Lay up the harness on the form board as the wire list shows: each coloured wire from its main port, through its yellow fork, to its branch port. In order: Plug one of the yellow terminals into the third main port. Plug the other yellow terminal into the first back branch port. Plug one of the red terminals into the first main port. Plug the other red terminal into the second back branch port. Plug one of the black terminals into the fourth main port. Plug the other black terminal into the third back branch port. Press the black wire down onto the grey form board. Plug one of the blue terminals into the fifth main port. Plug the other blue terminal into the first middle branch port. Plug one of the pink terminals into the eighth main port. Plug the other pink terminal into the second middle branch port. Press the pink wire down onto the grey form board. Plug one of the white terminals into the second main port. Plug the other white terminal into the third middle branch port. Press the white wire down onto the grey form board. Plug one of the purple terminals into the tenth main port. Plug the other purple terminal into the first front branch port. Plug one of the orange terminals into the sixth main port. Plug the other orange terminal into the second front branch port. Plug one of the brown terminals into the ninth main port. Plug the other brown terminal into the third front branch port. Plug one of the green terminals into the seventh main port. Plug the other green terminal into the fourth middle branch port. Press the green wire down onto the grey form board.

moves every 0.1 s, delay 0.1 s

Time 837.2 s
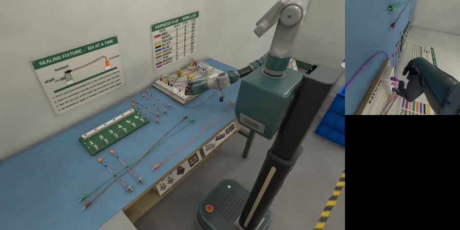C541 R526685518441550564424493435008t517530607i518563608m507543574r490540566l479539560e647639525

R503452498497505499500
R503450501494510498500
R503463506490517497500
R502482511487522497500
R501496514486524496500e482499505
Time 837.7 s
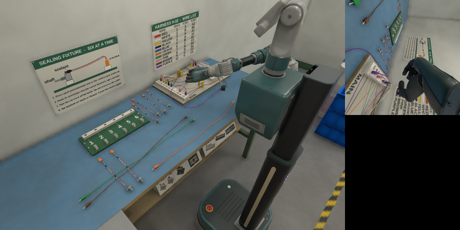C541 R528666520457560568412489454008t517530607i518563608m507543574r490540566l479539560e645629528

R501499515486525496500e480497506
R501501514486525496500
R501501514486525497500
R501501514486525496500
R502501515486525496500
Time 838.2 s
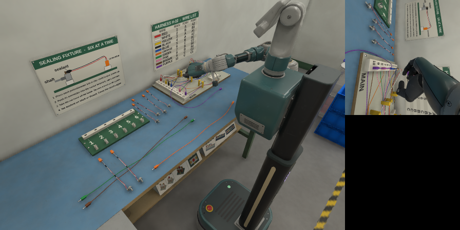C541 R530668528490578562401489499008t517530607i518563608m507543574r490540566l479539560e634629531

R501501515486525496500
R501502515486525496500
R501501514486524496500
R502501513487523496500
R501500508492515498500
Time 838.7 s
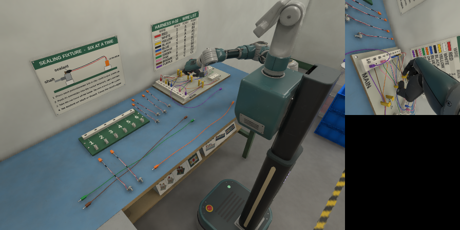C541 R532669535518590539409500542008t517530607i518563608m507543574r490540566l479539560e624629532

hold
hold
hold
R500500499 B499500496
B497498483
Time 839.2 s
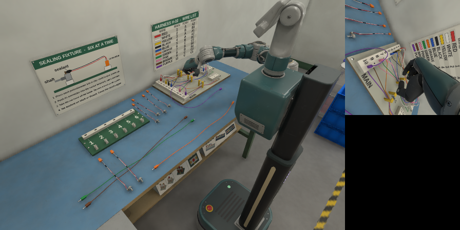C541 R533669536520591536412501547008t517530607i518563608m507543574r490540566l479539560e623629532

B494495464
B491493446
B489492435
R501499498500500500500 B488491431
B489491434
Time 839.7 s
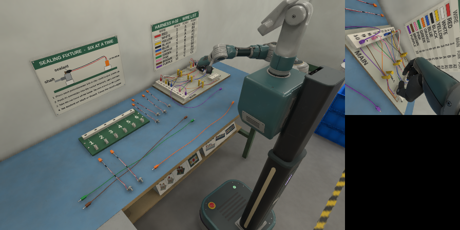C541 R563669545526591531421501562008t517530607i518563608m507543574r490540566l479539560e651629525

B490492443
B493495458
B496497477
hold
hold
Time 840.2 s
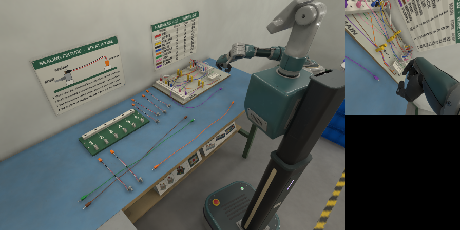C541 R584669548530591528430501571008t517530607i518563608m507543574r490540566l479539560e669630517

hold
hold
hold
hold
hold
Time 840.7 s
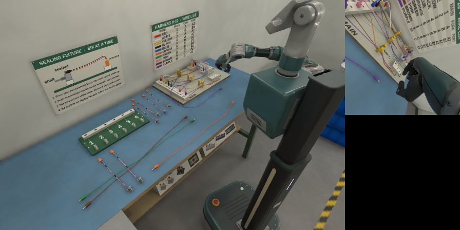C541 R584669548530591528430502571008t517530607i518563608m507543574r490540566l479539560e669629517

R499501499
R500511498
R500525498
R500540498
R500547498
R500544498
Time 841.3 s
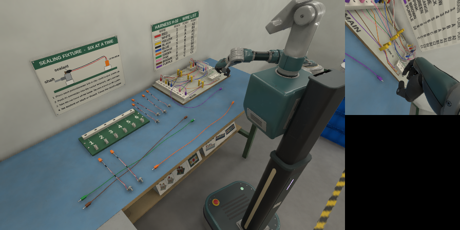C541 R584681548530591528430502571008t517530607i518563608m507543574r490540566l479539560e669636516

R500534498e502513496
R500519498e501505498
hold
hold
hold
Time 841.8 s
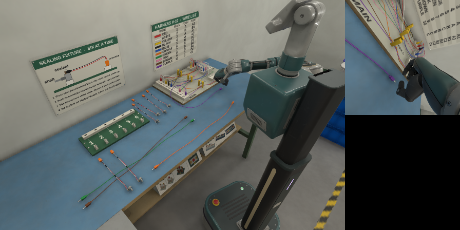C541 R584693548530591528430501571008t517530607i518563608m507543574r490540566l479539560e669639515

R500505499504501495500
R499511499509503490500
R498515498512504487500
R498515498513504486500
R499516498512503487500
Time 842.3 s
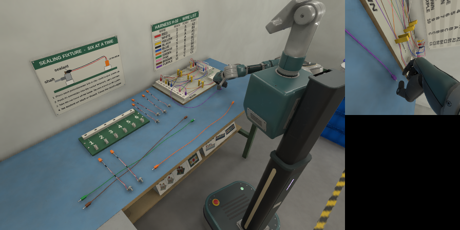C541 R585697548546580538433502575008t517530607i518563608m507543574r490540566l479539560e660643516

R499517499511503488500
R500516499507502493500
R500514498503501497500
R501508498
hold
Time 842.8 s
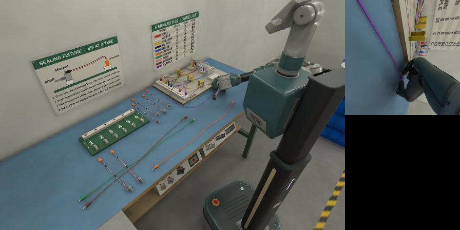C541 R585704548555570544436502577008t517531607i518563607m507543574r490540566l479539560e654648516

R499501499t501499500
Ri500500501
Ri500501501
Rt501505500i501496501
R499501498501500500500
Ri500495500
Ri500494500
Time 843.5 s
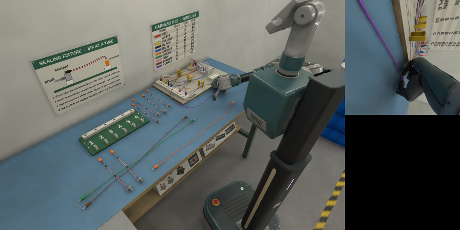C541 R585704549555570545436501577004t518534606i518561608m507543574r490540566l479539560e653648516

R501501498500499499500t500501500
Rt500502500i501494500
Rt500502500i501494499
Rt500502498i501495497l500500499
R501502498t502511493i503487491m500500497r500500497l501501498
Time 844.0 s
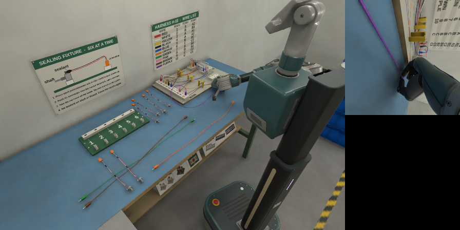C541 R584704549555570546435501576000t518536607i518558609m507543574r490540566l479539560e653648516

Rt503519487i505481485l501500497
Rt503520487i505479485m500500497r500500497l501500497
R500499498t503521486m500500497r500500497l500500497
R500490498i505478485m500500497r500500497e500493503
R500478498i505478484m500500497r500500497l501501498e502487505
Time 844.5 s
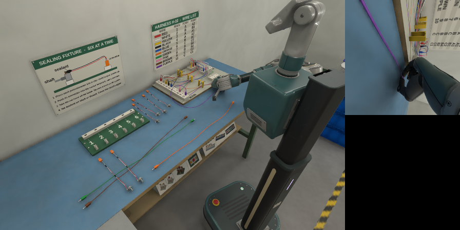C541 R585704548555570546435501576000t518536606i518557608m507543570r490540562l479539556e653647516

R499466499499501501500t501518488i504481487m500500497r500500497l501501498
R499460500498503502500t501514491i503485490m500500497l500501498
R499449500497506506500t500510494i502489493m500500497r500501497l500500498
R499440500495508509500m500500497l500500498e504477506
R499435500494509511500l500501498e503474506
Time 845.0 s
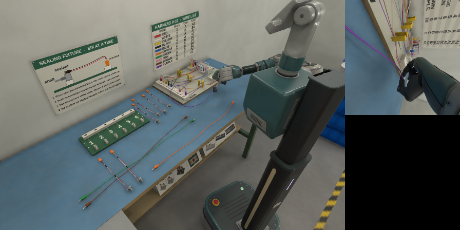C541 R585684548553574540440500580000t518536606i518556609m507543565r491541558l479540552e655639519

R499434500493510511500t501512493i503487492m500501498r499501499e501474506
R499434500493511512500t501510494i502489493e498475505
R499434500493511512500t501511494i502488493m500501499r499501499e496473505
R499434500492511512500t501510494i502489493r500502499e498460505
R499434499492511512500t501510495m500501500
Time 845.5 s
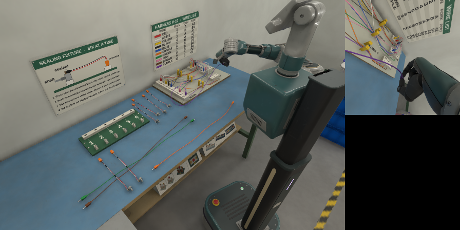C541 R584652548542588522455499589000t518536606i523556609m507544563r490542556l478541551e655624521

R499433499491513514500t501511494i498489492
R499434499490514516500t502510495i502490494e509431493
R499436499490516517500e516419488
R502434499489518519500t502511494i501489493e516428484
R502439499488517520500t502514492i503487491e510453485
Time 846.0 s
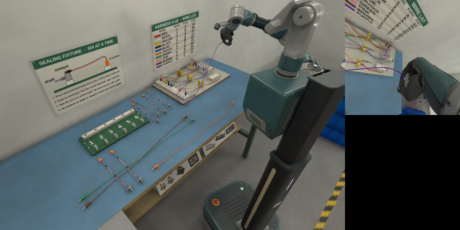C541 R582620548519598500478504597000t518536606i518556608m507545563r490543556l478541551e657594518

R502447503489517519500t501510495i502490494l500501500e508470488
R507455508489517519500
R514465513489516519500
R526483523490515518500
R536500532491514517500
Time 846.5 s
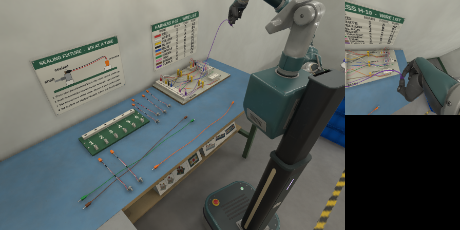C541 R585597551482596481502520598000t518536606i519556608m507545563r490543556l478542551e663587514

R542518537492512513500t502511494i502489493
R543528537494509510500t502510495i502490494e534526495
R541532536496507508500e530522494
R540531535496507508500
R535528531497506506500
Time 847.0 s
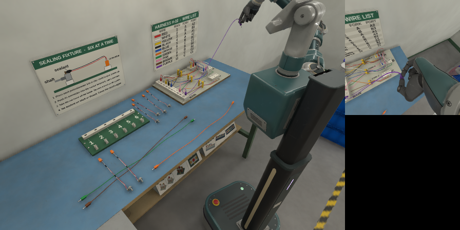C541 R605607569459588475514533593000t518536606i519556608m507545563r490543556l478542551e678599512

R528522524498505505500
R515512513499503503500t501512494i502489493
R506504503t501510494i502491494
Rt502511494i501489493
R499499498t502510495i499490494
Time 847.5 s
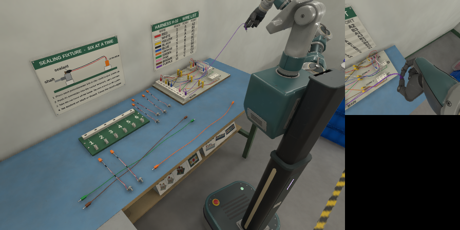C541 R615615578452584475517537591000t518536606i521556608m507545563r490543556l478542551e682603511

Ri501490494
hold
hold
hold
hold
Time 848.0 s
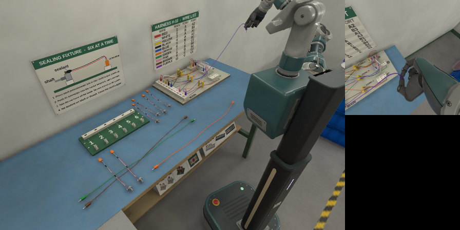C541 R615615578452584475517537591000t518536606i521556608m507545563r490543556l478542551e682603511

hold
hold
hold
hold
hold
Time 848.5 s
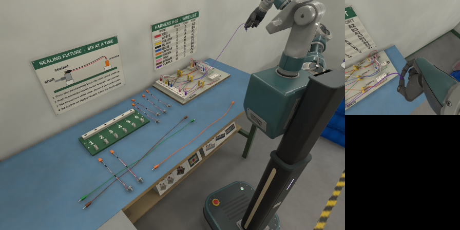C541 R615615578452584475517537591000t518536606i521556609m507545563r490543556l478542551e682603511

hold
hold
hold
hold
hold
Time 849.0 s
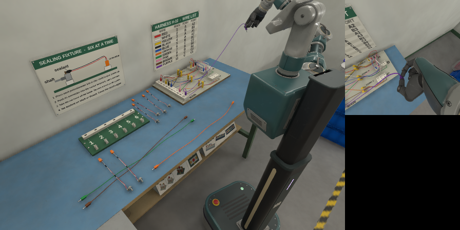C541 R615615578452584475517537591000t518536606i521556609m507545563r490543556l478542551e682603511

hold
hold
R493505506500497500500t503510494
R485510514500494500500
R479514521500492500500
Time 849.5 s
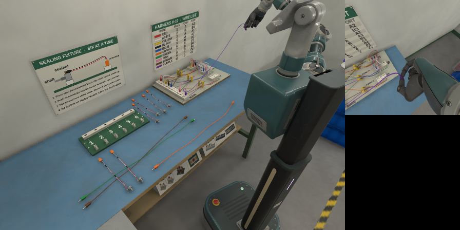C541 R613617581453584473513537592000t519536606i521556608m507545563r490543556l478542551e679603513

R479514522500492500500
R480515521500492500500t502512494i500489493
R480515521500492500500t502514492i501487491
R479514521500492500500t502516490i501485489
R479514522500492500500t503518489i502483488
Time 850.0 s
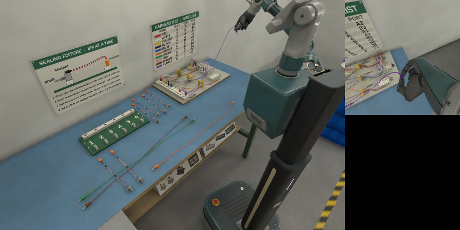C541 R603625593457583465499538592000t520536606i519556608m507545563r490543556l478542551e663604519

R480514521500492500500t503521487i504482487
R483513518501493500500t503522485i505480485
R489508510501496500500
hold
Rt502521486i504482486
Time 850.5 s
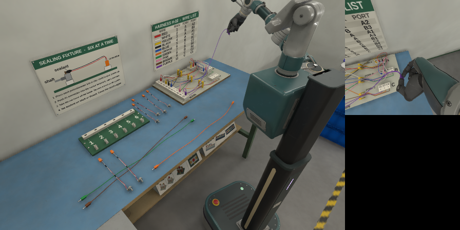C541 R596630601461583461490539592000t520536606i519556608m507545563r490543556l478542551e646603522

Rt501516490i503485490m500500499r500500499l500500499
Rt500512493i502489493m500500498r499501498
Rt500510495i501491495m500500499r500500499
R499500497i500490494
R499500496i499489493r500500501l500500501
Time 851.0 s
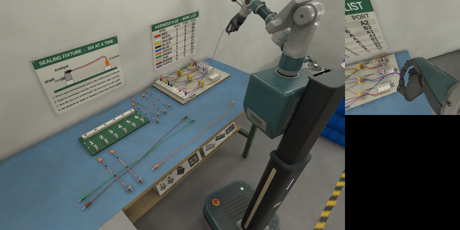C541 R596630601461583461490538592000t519536606i519556609m507545562r490543555l478542550e646603522

R499500496t502510494i502490493m500500501
hold
hold
hold
hold
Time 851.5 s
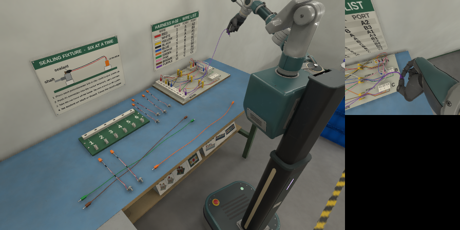C541 R596630600461583461491538592000t520536606i520556608m507545562r490544556l477542551e647603522

hold
hold
hold
R497507500
R494516502
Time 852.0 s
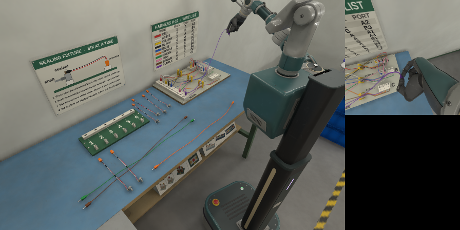C541 R596631600460583461491538592000t520536605i520556608m507545562r490544556l477542551e646604522

R495524501
R497527499
R500529497
R500530497
R498530499
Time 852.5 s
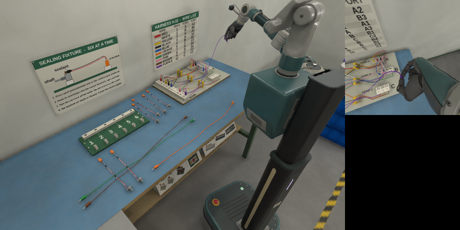C541 R594645601461583461491538592000t520536605i520556608m507545562r490544556l477542551e649612522

R496529501
R494522504
R492514506
R490510507
R490509508
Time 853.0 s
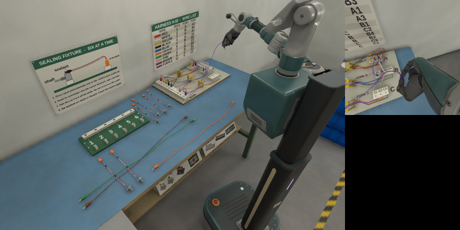C541 R591655605461583461490538592000t520536606i520556608m507545562r490544556l477542551e642615523

R491510506e442488495
R493509503501501500500e465495496
R497505501503504502500t501510495i501490495
R504505498504505503500
R506504496505505504500t501511494i501489493
